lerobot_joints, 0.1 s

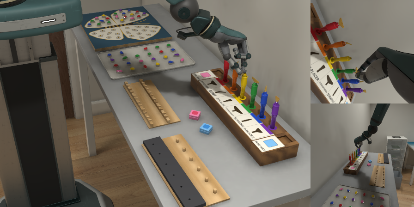R joints -66 52 100 -25 -42, 333 591 167, 51 17 -84, -14 98 11, 0, tips 16 40 124, 17 54 125, 7 45 63. Torso joints 776. Base. Camera 1246 5 747, -79 28 -55, 34 94 -1
{"j1.pos": -66.1, "j2.pos": 52.4, "j3.pos": 100.4, "j4.pos": -25.5, "j5.pos": -41.6, "grip.pos": 0, "thumb_x.pos": 15.7, "thumb_y.pos": 40.2, "thumb_z.pos": 123.9, "index_x.pos": 16.7, "index_y.pos": 53.6, "index_z.pos": 125.1, "middle_x.pos": 6.6, "middle_y.pos": 44.7, "middle_z.pos": 62.9, "t1.pos": 775.7, "forward.pos": 0.0, "left.pos": 0.0, "turn_left.pos": 0.0}

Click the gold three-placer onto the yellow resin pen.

{"j1.pos": -69.2, "j2.pos": 53.9, "j3.pos": 97.4, "j4.pos": -24.1, "j5.pos": -41.2, "grip.pos": 0, "thumb_x.pos": 17.3, "thumb_y.pos": 50.3, "thumb_z.pos": 120.6, "index_x.pos": 18.4, "index_y.pos": 42.6, "index_z.pos": 120.9, "middle_x.pos": 6.6, "middle_y.pos": 44.1, "middle_z.pos": 63.5, "t1.pos": 775.7, "forward.pos": 0.1, "left.pos": 0.0, "turn_left.pos": 0.0}
